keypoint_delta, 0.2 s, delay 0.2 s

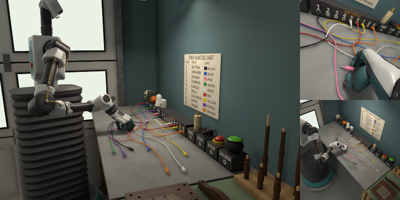R -145 424 1260, 5 97 24, 98 0 -20, 12, tips 18 28 106, 18 66 108, 6 44 74, -10 40 66, -21 39 60. Base. Camera 419, 0 19 98, 100 2 0

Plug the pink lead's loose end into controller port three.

R500503499509500498491500501t500505500i501491500m500500500r500500500l501500500 B500500500
